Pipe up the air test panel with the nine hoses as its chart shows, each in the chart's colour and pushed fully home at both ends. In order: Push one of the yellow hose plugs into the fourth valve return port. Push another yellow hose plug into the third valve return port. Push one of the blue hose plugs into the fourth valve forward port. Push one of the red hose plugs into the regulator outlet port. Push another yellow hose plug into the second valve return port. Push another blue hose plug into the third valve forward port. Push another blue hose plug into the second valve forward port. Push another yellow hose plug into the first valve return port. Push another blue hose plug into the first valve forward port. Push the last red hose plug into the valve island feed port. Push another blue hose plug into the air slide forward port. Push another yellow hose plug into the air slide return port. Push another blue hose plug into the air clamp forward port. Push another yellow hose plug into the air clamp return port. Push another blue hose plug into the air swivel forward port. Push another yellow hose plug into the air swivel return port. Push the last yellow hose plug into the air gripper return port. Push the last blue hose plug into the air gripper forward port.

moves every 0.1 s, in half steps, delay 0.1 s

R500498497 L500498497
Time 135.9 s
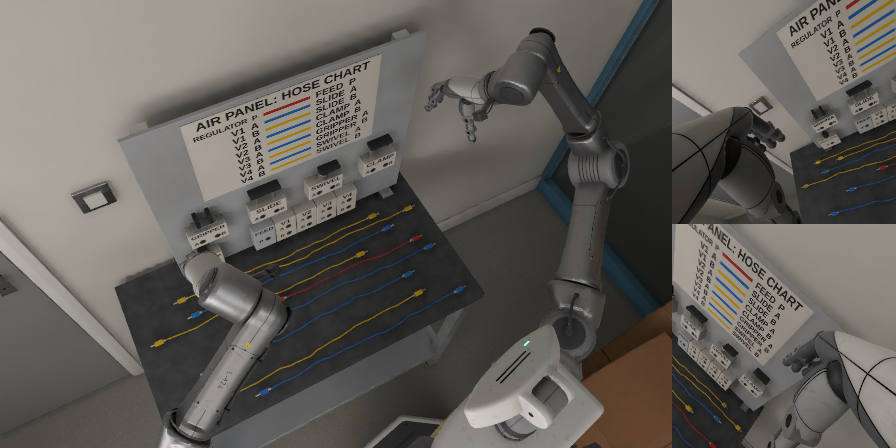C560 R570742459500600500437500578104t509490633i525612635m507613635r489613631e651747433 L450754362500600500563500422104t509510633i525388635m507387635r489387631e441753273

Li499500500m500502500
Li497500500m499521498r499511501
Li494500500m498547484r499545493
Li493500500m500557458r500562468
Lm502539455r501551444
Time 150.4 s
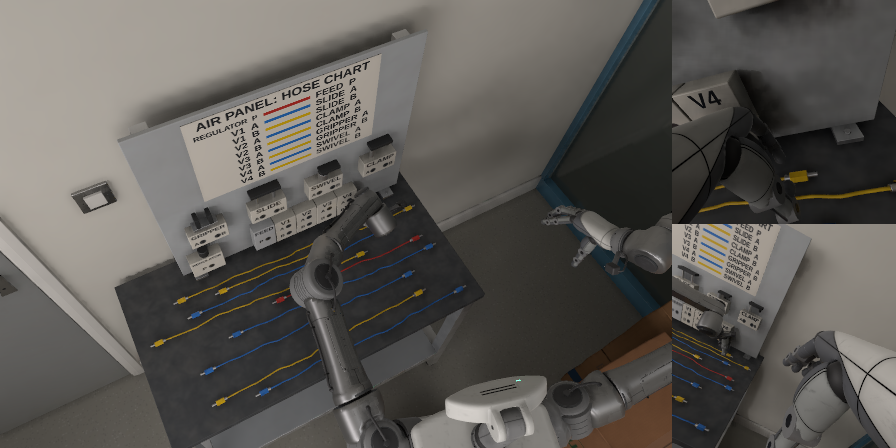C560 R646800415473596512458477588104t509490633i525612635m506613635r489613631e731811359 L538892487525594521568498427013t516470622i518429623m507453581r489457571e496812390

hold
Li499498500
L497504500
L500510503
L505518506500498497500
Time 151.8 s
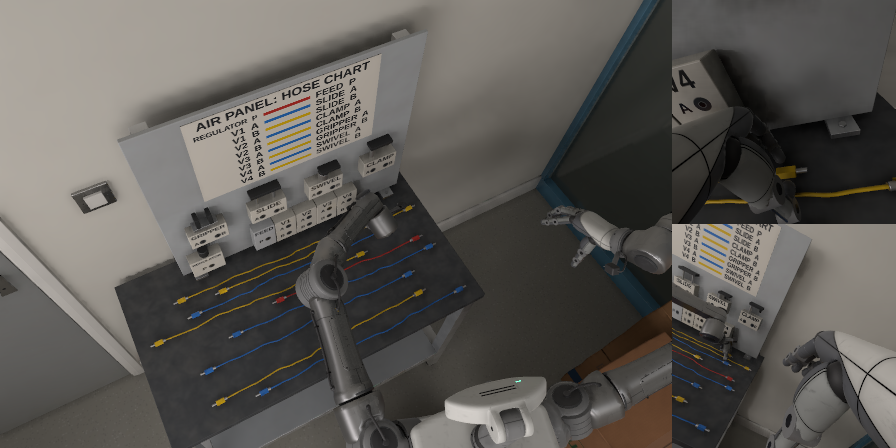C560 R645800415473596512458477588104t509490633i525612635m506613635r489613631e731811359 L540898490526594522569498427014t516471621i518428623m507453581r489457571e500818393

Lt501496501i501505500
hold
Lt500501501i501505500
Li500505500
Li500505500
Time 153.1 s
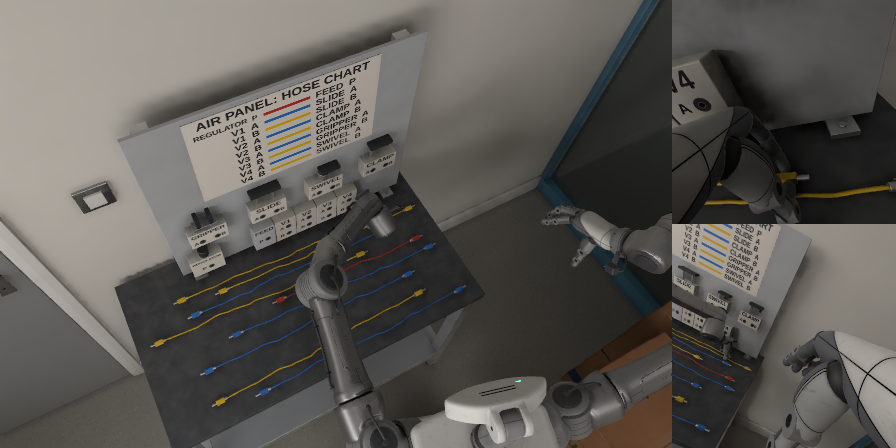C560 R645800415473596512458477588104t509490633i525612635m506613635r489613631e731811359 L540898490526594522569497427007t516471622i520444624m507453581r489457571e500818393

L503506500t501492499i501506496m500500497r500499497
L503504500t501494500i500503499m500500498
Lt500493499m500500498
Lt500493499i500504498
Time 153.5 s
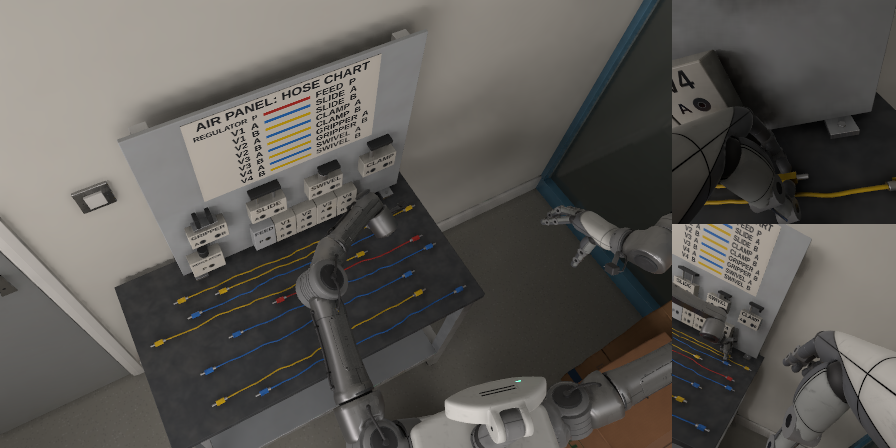C560 R645800415473596512458477588104t509490633i525612635m506613635r489613631e731811359 L540898490526594522569497427004t516470622i521447623m507453577r489456568e500818393

Lt500494499i500503498
L500504500
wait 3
L502500499m500500501
L502498496
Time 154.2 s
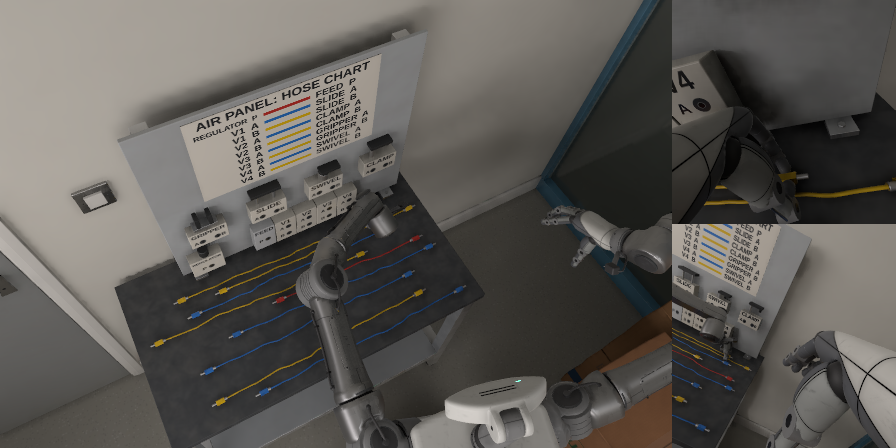C560 R645800415473596512458477588104t509490633i525612635m506613635r489613631e731811359 L540898490526594522569498427004t516470622i520447622m507453576r489456568e500818393

L504490492500496500500t500494499e510486500
L504482486500494497500i501504498m500500499e507482499
L503474482499490496500t500494499i501505498r500500499e500484497
L501474476498484494500t500493498i501506497m500500498
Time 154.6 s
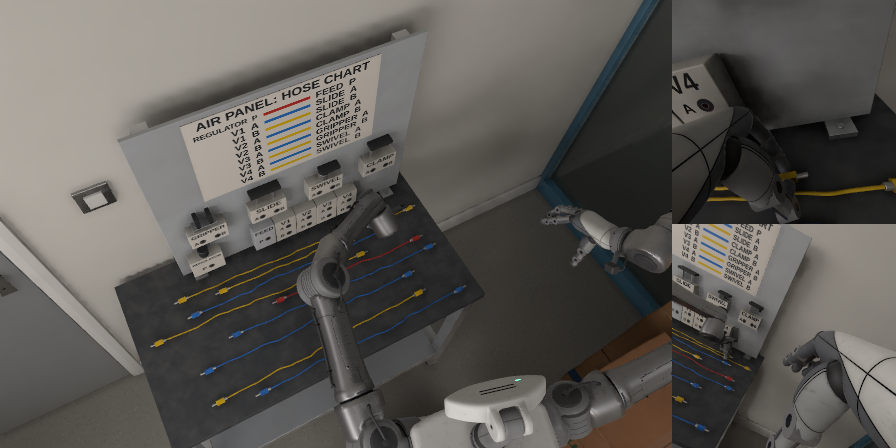C560 R645800416473596512458478588104t509490633i525612635m506613635r489613631e731811359 L541897489526594522570497429003t516469622i520446623m507453577r489456568e500815392

L500474474498476491500t500492498i501507496m500500497r500499497
L500476472497470487500t500491498i501508496m500500497
L499478470497468487500t501491497i502509495m500500497r500499497
L499478470497468487500t501490497m500500497r500499497
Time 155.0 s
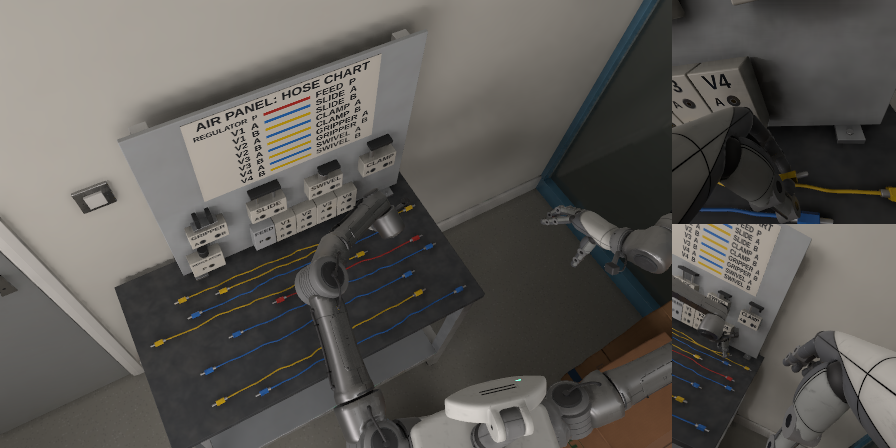C560 R645800415473596512458477588104t509490633i525612635m506613635r489613631e731811359 L542892484529592526581491442003t517468622i520446623m507453573r489455565e499810391

L498480468496468485500t501489497i502511494m500499498
L496482470496466485500t501488496i500511493
L495484471494466487500t501487496i501512493
L493486472494468487500t501486496i503513492
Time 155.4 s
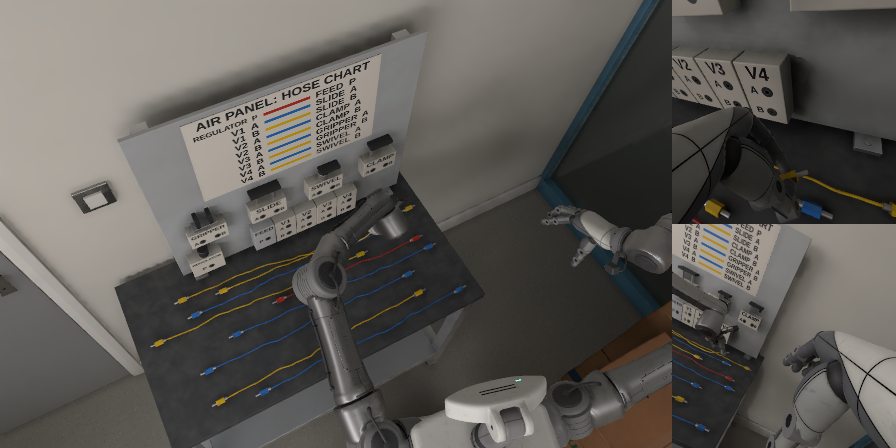C560 R645800415473596512458477588104t509490633i525612635m506613635r489613631e731811359 L541887478531589532591481464003t517468622i520446623m507452570r489454562e498806389

L490490472496468485500t501486496
L486492473496466485500t501485495i503514491m500500499
L484492477496466485500t501485495i503515490
L482494481496468485500t501484495r500500499
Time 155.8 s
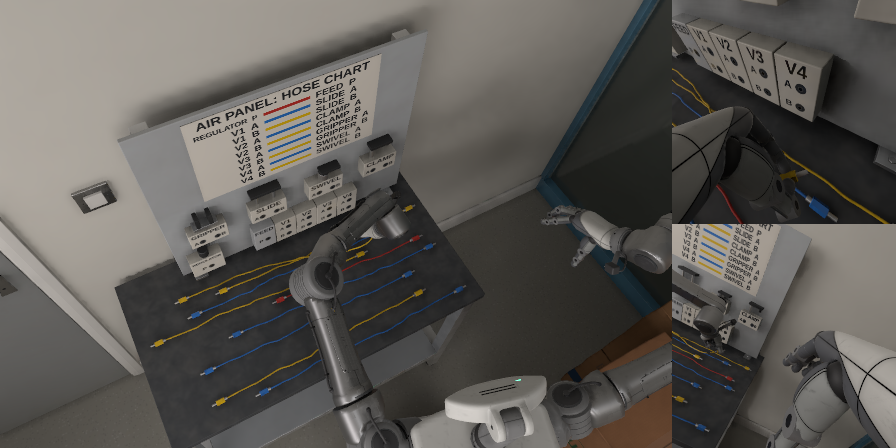C560 R645800415473596512458477588104t509490633i525612635m506613635r489613631e731811359 L539885473532587537595470488003t517468622i520446624m507452570r489454562e496805388

L477496487497468487500t501485495m500500499
L475498494497468487500t501490497i502510494m500499498r500499498
L476500502496468485500t500492498i501508495
L476500509496468485500t501492498
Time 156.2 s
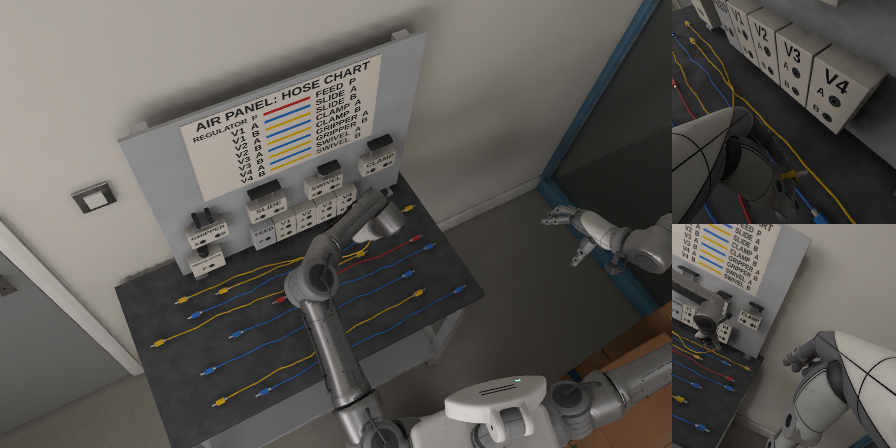C560 R645800415473596512458477588104t509490633i525612635m506613635r489613631e731811359 L535884470531585543591460513003t517468622i520446624m507452569r489454561e493806387

L477500516496468488500t501491497i502509494
L481500521497472490500t501489496i502511493
L482498522500478490500t501487496i503512492
L482498522501482492500t501486496i502514491
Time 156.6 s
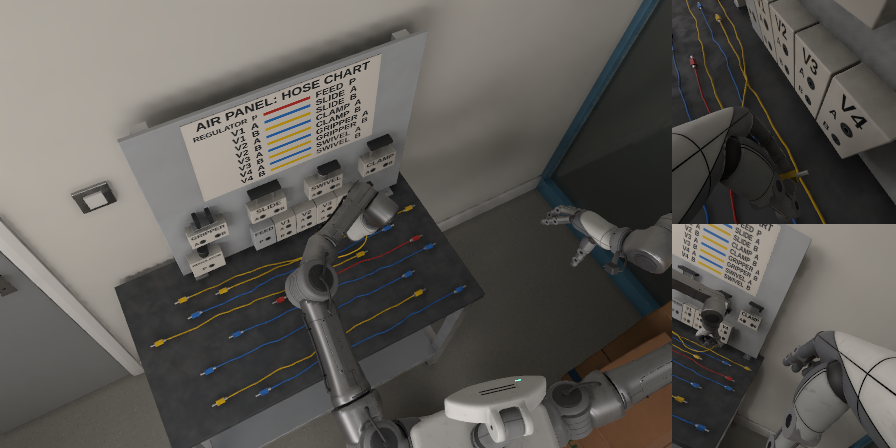C560 R645800416473596512458477588104t509490633i525612635m506613635r489613631e731811359 L530885474528583548581453534003t517468622i521446624m507451568r489453560e494810389

L483498521499490496500t501484495i502515490
L488498517500496497500t502482494i504517489
L492498512502498499500t501485495i503515490
L495498507t501487496i503513491
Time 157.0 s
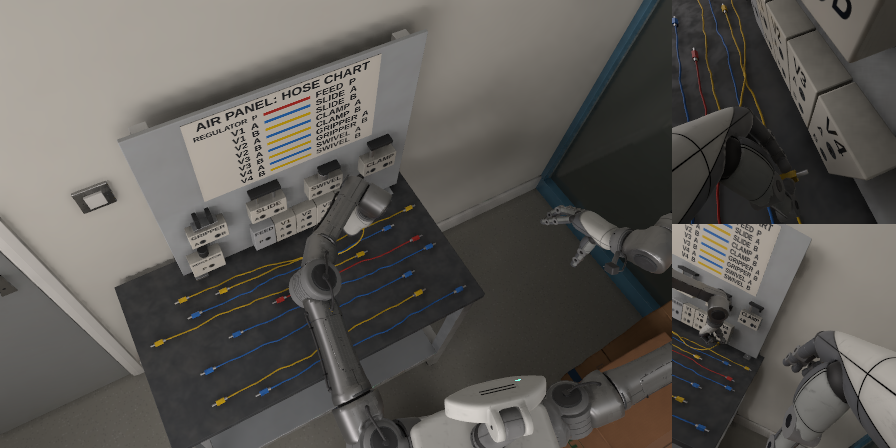C560 R645800416473596512458477588104t509490633i525612635m506613635r489613631e731811359 L527885479527582550576450542003t517467622i520446624m507451568r489453560e496813390

Lt500492498i502509495
Lt500493498
Lt500493498
Lt500492498
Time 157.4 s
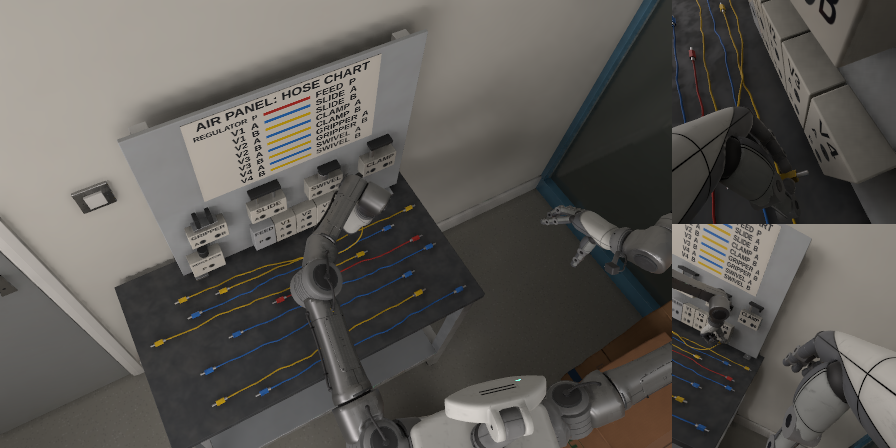C560 R645800415473596512458477588104t509490633i525612635m506613635r489613631e731811359 L527885481527582550576449542003t517468622i521446624m507451568r489453560e496813391

L496498498
L494500499497494500500
L492500499493490498500
L487500500492486496500
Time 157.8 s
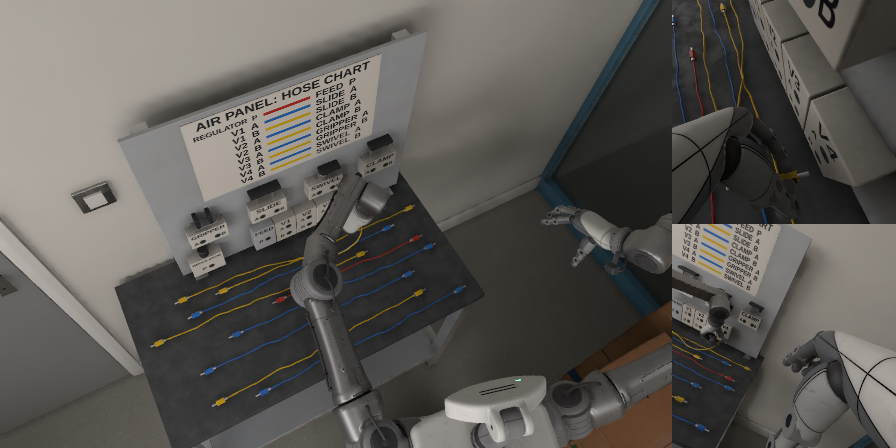C560 R645800415473596512458477588104t509490633i525612635m506613635r489613631e731811359 L526885481526583550575450543003t517468623i521446624m507451568r489453560e497814391

L484500502491484495500
L487500506492488496500
L489500509t501490497i500510494
L490498510t501491497i500508495
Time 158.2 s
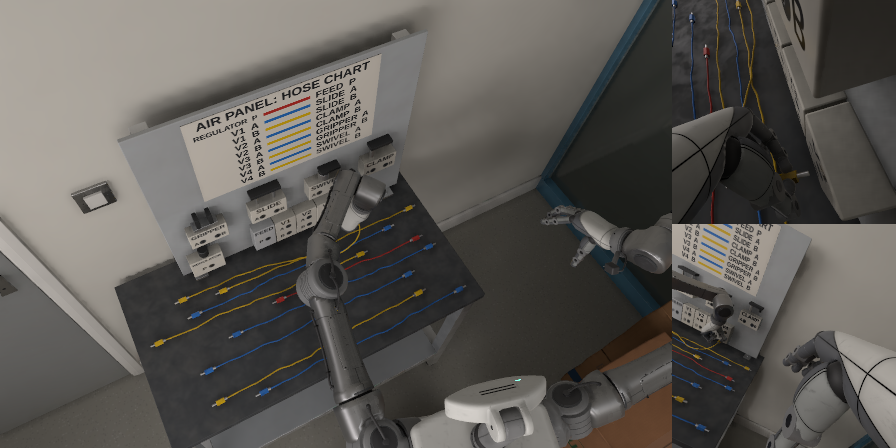C560 R645800416473596512458477588104t509490633i525612635m506613635r489613631e731811359 L523885482524585547568451554003t517468623i521446624m507451568r489453560e500817393

L492498509
L492498506
L494498505
Lt501490497i502510494
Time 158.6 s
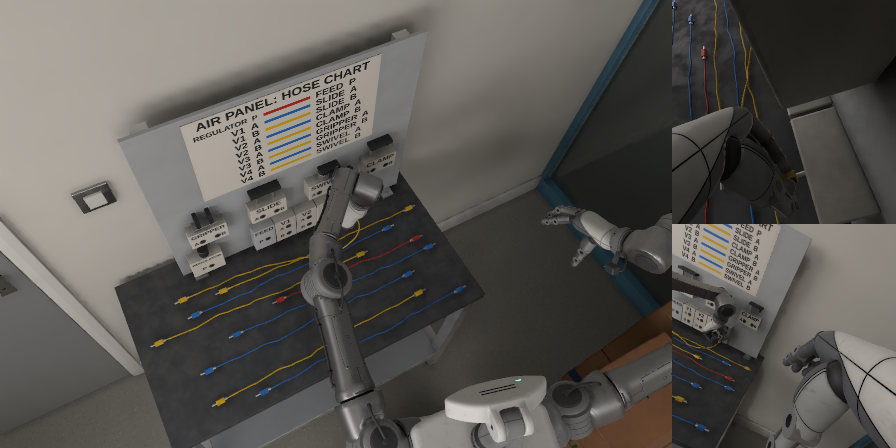C560 R645800415473596512458477588104t509490633i525612635m506613635r489613631e731811359 L522885484524585546568451554003t517468622i520446624m507451568r489453560e502819394

Lt502488497i503512493
Lt502487496i503513492
Lt502485495i503515490
Lt502483494i504516489
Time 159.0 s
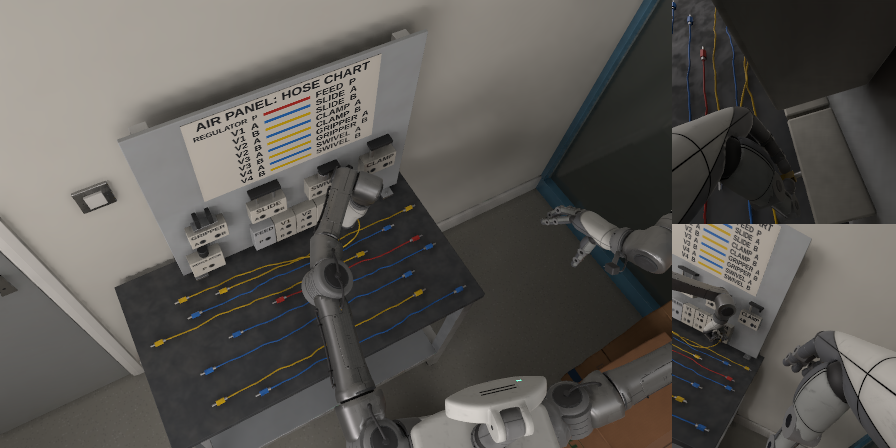C560 R645800415473596512458477588104t509490633i525612635m506613635r489613631e731811359 L522885485524585547568451554003t517468622i520446624m507451568r489453560e503819394

Lt502482493i504517488
Lt502482493
L496498495t502482494
L499498493t502482494
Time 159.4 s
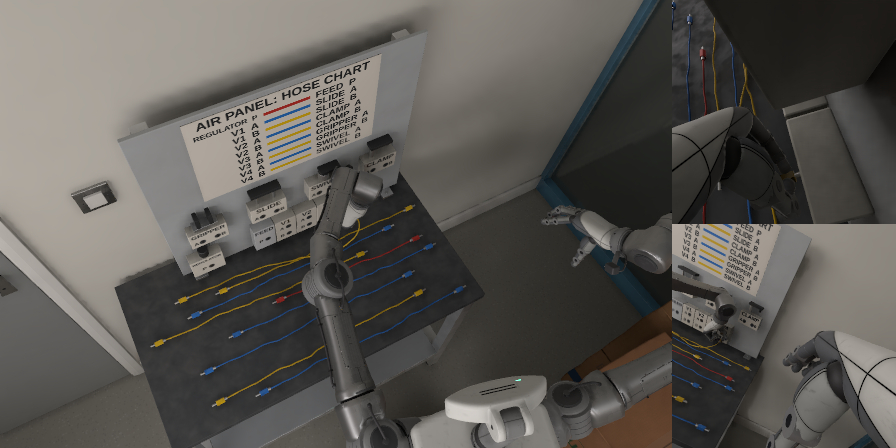C560 R645800415473596512458477588104t509490633i525612635m506613635r489613631e731811359 L522885485524585546568451554003t517468622i520446624m507451568r489453560e503819394

L503498488t502482494
L506498482t502485495i504515490
L506498482t501490497i502510493
L506498485t501492497i502509494
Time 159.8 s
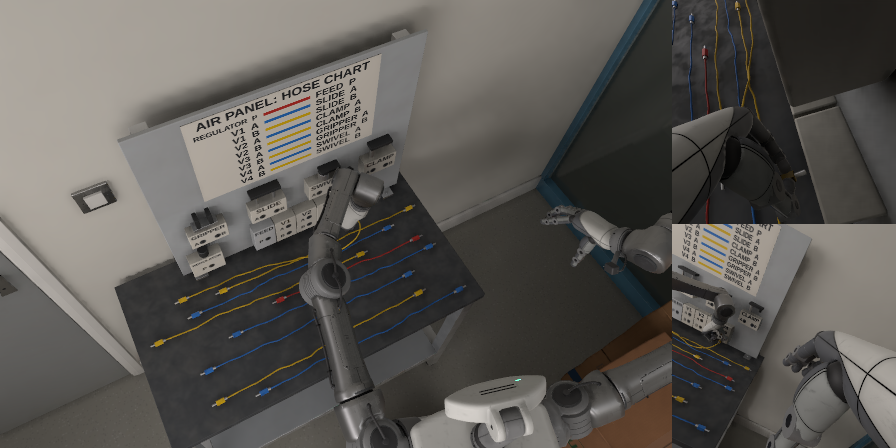C560 R645800416473596512458478588104t509490633i525612635m506613635r489613631e731811359 L523885483524585547568451554003t517467622i520446624m507451568r489453560e501818393

L503498490t501493498i501508495
Li500508495
L499498496t501492498
hold
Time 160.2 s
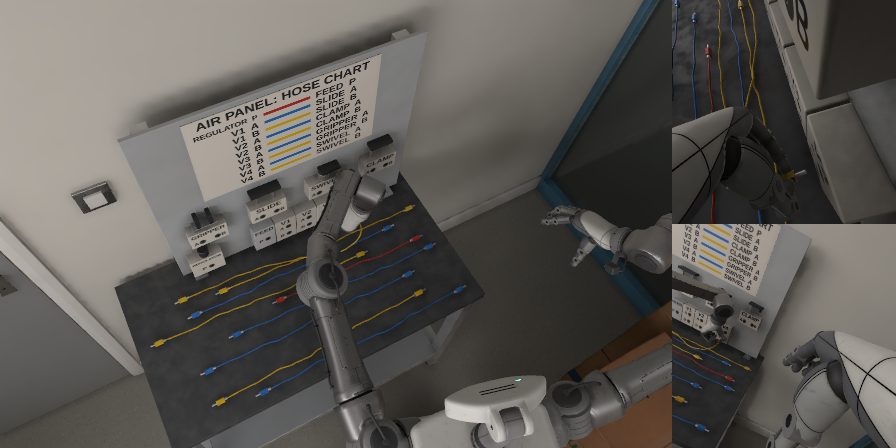C560 R645800416473596512458477588104t509490633i525612635m506613635r489613631e731811359 L524885481524585547568451554003t517468622i520446624m507451568r489453560e500817393

hold
hold
L496496501502504499500
L494496505502508499500
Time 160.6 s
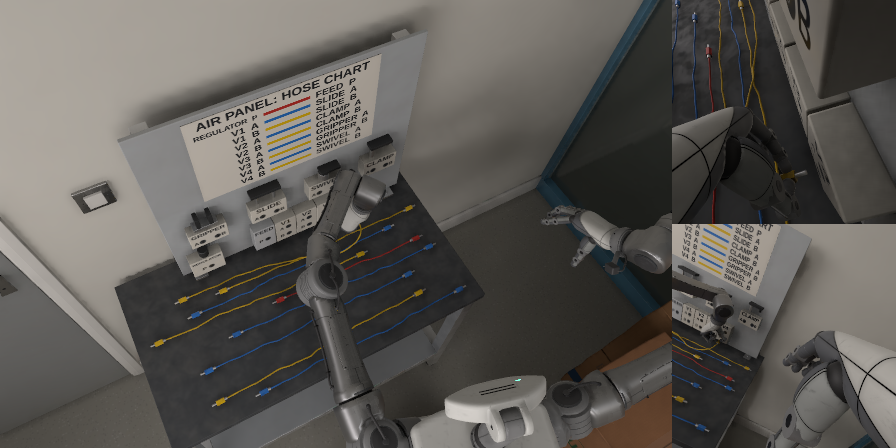C560 R645800415473596512458477588104t509490633i525612635m506613635r489613631e731811359 L524885481524585547568451554003t517468622i521446624m507451568r489453560e500817393

L492496506
L492498509500504500500
L492498509500504500500
L492498509
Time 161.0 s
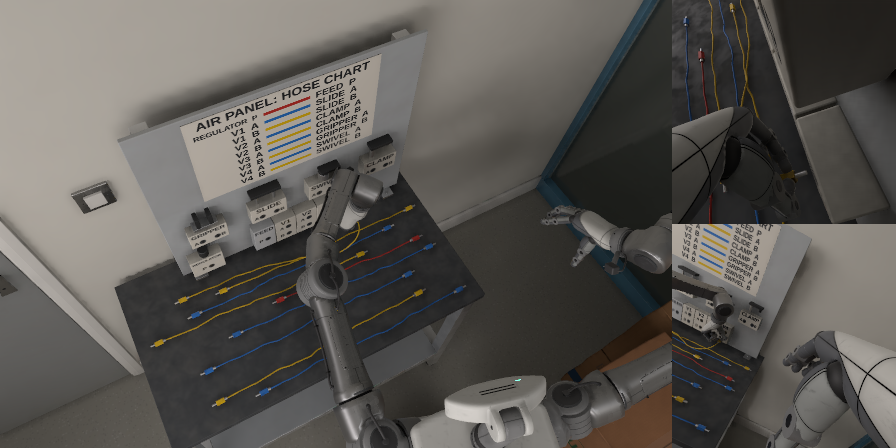C560 R645800415473596512458477588104t509490633i525612635m506613635r489613631e731811359 L523885483526585546570451551003t517468622i521446624m507451568r489453560e500817393

L495498507
L494498505t502491497i501509494
Lt502489497i501511493
Lt502488496i499512492
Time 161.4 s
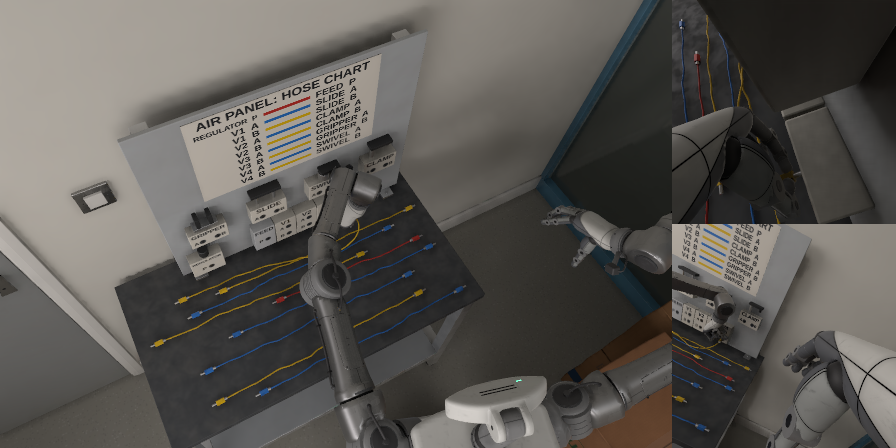C560 R645800415473596512458477588104t509490633i525612635m506613635r489613631e731811359 L522885484527585545571451550003t517468622i523446624m507451568r489453560e502819394

Lt503486495i499513491
Lt503487496i502512492
Lt503489497i502510494
Lt502492498i501508496
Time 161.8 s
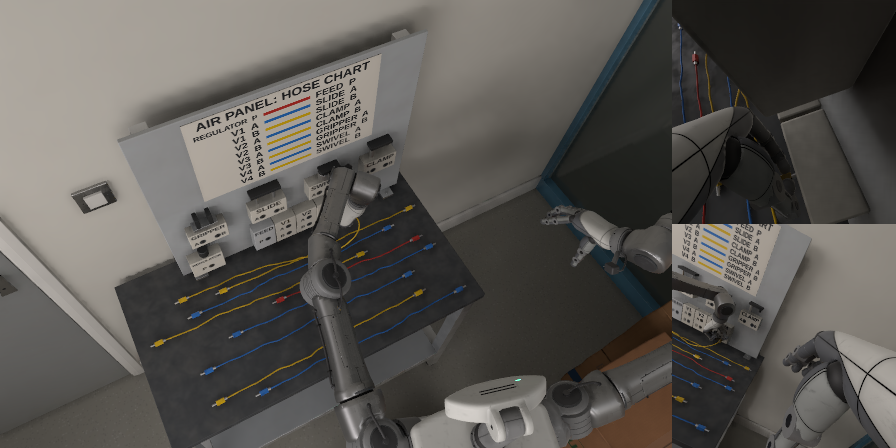C560 R645800416473596512458478588104t509490633i525612635m506613635r489613631e731811359 L521885485527585546571451550003t517468622i520446623m507451568r489453560e502819394

L499498498502500499500t503488496i503512493
L497500500503502500500t503485495i503514491
L497500500t503484495i504515490
L497498500503502500500
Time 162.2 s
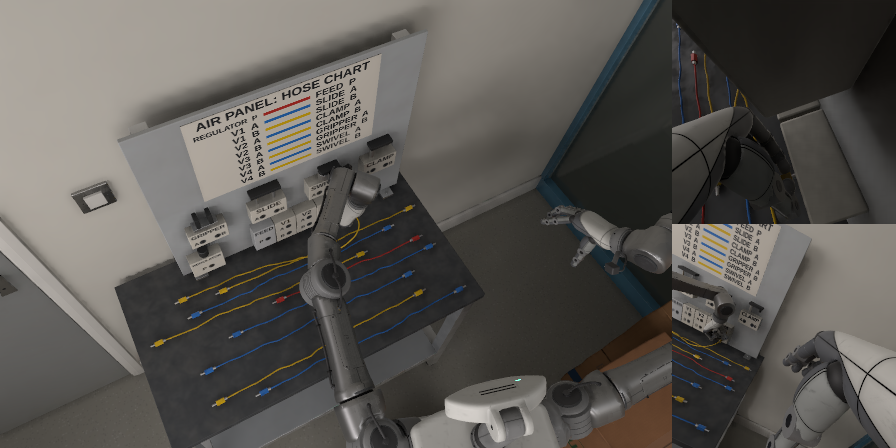C560 R645800416473596512458477588104t509490633i525612635m506613635r489613631e731811359 L521885485527584546571450549003t517468622i520446624m507451568r489453560e501819393

L497498502t503480493i504518487
L495498504t503484495i504515490
L493498508t503481493i504518487
L492498512t503477491i505521484
